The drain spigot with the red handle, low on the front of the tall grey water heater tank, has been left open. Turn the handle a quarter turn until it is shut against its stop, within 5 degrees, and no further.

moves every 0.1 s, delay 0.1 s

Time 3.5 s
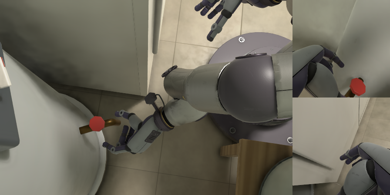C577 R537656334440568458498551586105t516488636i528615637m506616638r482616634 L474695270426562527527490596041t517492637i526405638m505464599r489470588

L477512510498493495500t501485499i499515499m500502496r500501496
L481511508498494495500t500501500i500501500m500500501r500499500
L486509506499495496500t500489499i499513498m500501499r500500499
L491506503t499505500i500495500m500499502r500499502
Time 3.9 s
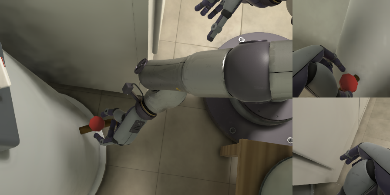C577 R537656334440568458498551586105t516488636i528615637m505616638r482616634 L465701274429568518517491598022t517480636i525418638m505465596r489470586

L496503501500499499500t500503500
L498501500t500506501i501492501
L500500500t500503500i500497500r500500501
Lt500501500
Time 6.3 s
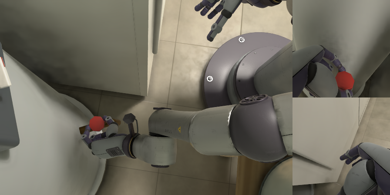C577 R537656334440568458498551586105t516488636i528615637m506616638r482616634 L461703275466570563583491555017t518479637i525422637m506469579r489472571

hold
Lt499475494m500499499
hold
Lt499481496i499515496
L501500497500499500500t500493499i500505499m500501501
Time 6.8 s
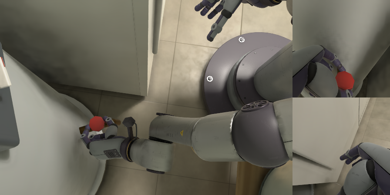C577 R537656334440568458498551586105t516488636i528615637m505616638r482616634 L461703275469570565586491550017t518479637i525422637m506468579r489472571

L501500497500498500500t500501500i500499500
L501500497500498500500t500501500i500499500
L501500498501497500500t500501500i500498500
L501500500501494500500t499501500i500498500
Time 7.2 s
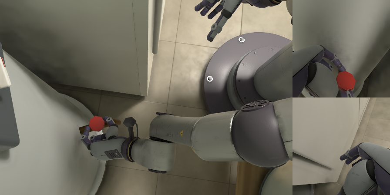C577 R537656334440568458498551586105t516488636i528615637m506616638r482616634 L461703274467569564585491552020t519481637i525420637m506469580r489472571

L501500501500492500500t499505499i500494500m500499503r500500503
L501499502500488500500t498506500m500498510r500499509
L502500502500483500500t499503500m500498512r500499512
L502500503500481500500i500498500m500497512r500498512
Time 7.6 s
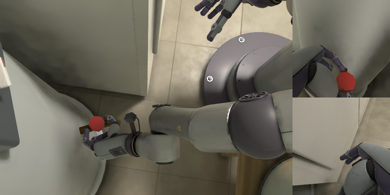C577 R537656334440568458498551586105t516488636i528615637m506616638r482616634 L462702274458569559576491565028t517486637i526415637m505468586r489472576

L503501504500481499500i500498501m500497509r500498508
L502501504499481499500t499499500m500497506r500499505
L502501504499481500500m500498504
L502500504500481500500r500500502
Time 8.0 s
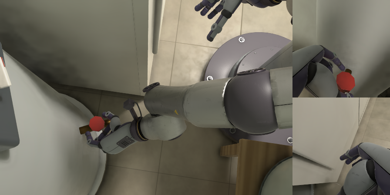C577 R537656334440568458498551586105t516488636i528615637m505616638r482616634 L462703274443569544554491584031t517486637i526412638m505464597r489470587

L501499503500480500500
L501500504500480500500
L501500504500481500500
L501500503500485499500
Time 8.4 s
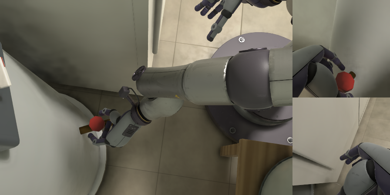C577 R537656334440568458498551586105t516488636i528615637m505616638r482616634 L462703275432569526527491596031t516485637i526412638m506464598r489470588

L500500503500489499500
L500500502500494500500
hold
hold
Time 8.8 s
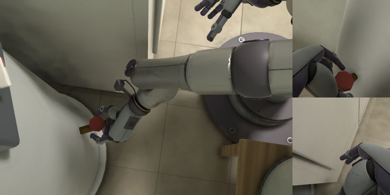C577 R537656334440568458498551586105t516488636i528615637m506616638r482616634 L463703275430569516513491599031t516485637i526412638m506464598r489470588

hold
Lt500495500i499506500
L500500499500501500500t500489500i499511500
L500500499500502500500t500488500i499512500
L500500499500502500500t500497499i500504499
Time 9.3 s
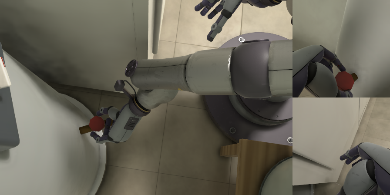C577 R537656334440568458498551586105t516488636i528615637m505616638r482616634 L463703275430569517515491598021t516479637i525421639m505464598r489470588

L500501499500505500500t501491498i500509497m500501497r500500497
L499501498500508500500t502482496i499517495m500502495r500502495
L499500497500513500500t501477495i498522494m500502495
L499500497500517500500i498520495m500502495r500501495
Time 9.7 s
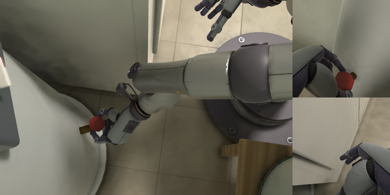C577 R537656334440568458498551586105t516488636i528615637m505616638r482616634 L462703275432569523524491597019t517479637i525422638m505465595r489471585

L499500497500519500500t501475494i498521494m500502495r500501495
L500500497500519500500m500502495r500501495
L500501496500520500500t501475494m500502495r500501495
L499501496500520500500m500501495r500501495
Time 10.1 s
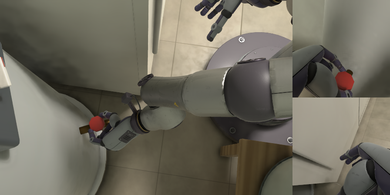C577 R537656334440568458498551586105t516488636i528615637m506616638r482616634 L462703275441569541550491586017t517479637i525423638m505467589r489472579

L499501496500519500500m500501495r500501495
L499501496500520500500m500501495r500500495
L499500496500520500500
L499501496500518500500m500500496r500499497
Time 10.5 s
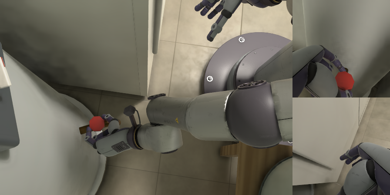C577 R537656334440568458498551586105t516488636i528615637m506616638r482616634 L461703275455569557573491568017t517479637i525423638m506469583r489473573

L499501496500515500500
L500501496500511500500
L501501496500506500500
hold
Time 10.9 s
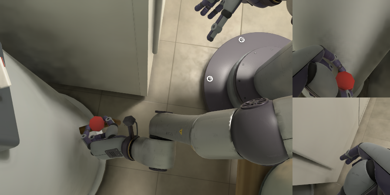C577 R537656334440568458498551586105t516488636i528615637m506616638r482616634 L461703274467569564585491553017t519480637i525423638m506469580r489472570

Lt497474494m500499499
hold
Lt498480496i499516496m500500499
L501500498t499493499i500505499m500501500
L501500497t500501500i500499500m500501501
L501499497t500501500i500499500
L502498497t500502500i500498500
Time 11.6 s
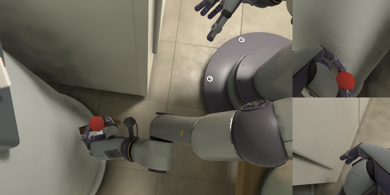C577 R537656334440568458498551586105t516488636i528615637m506616638r482616634 L461703274468569564585491552019t519481637i525422638m506469579r489472570

L502496496500500500500t500502500i500498500
L504493494500498500500t500505500i501494500m500499503r500500503
L512483491500496500500t499509499i501489500m500498510r500499510
L520473487500494500500t498513499i501485500m500498513r500499512
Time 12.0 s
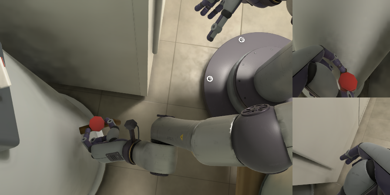C577 R537656334440568458498551586105t516488636i528615637m505616638r482616634 L463701272467569564584491553024t519484637i525418638m506469580r489472571

L526470488500493500500t498515500i502483500m500497512r500498511
L529471492501494500500t498514500i501485500m500497509r500498508
L527474496501495500500t499509500i501490500m500497506
L525477498500496499500r500499503
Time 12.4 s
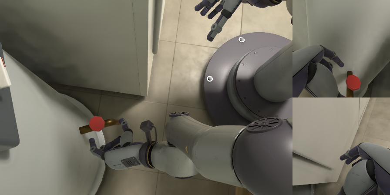C577 R537656334440568458498551586105t516488636i528615637m505616638r482616634 L474687266460569560578492562055t517502637i527397638m506465596r489470586

L521482501500497499500
L517486501501498500500r500500501
L510492501r500500501
hold
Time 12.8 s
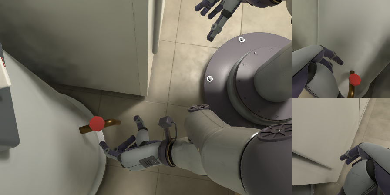C577 R537656334440568458498551586105t516488636i528615637m506616638r482616634 L482680266457570558575491566059t516505637i528394638m505464598r489469587

Lm500500501
hold
L500500500
hold
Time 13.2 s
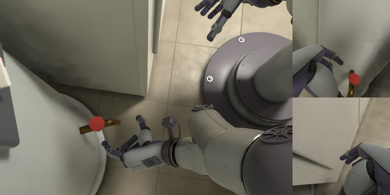C577 R537656334440568458498551586105t516488636i528615637m505616638r482616634 L483680266457569558575491566059t516505637i528394638m506464599r489469588

hold
hold
hold
hold
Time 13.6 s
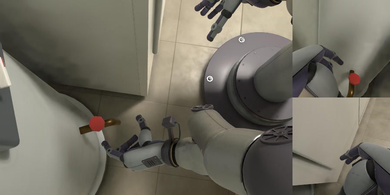C577 R537656334440568458498551586105t516488636i528615637m506616638r482616634 L483680266457569558575491566059t516505637i528394638m506464599r489469588

done
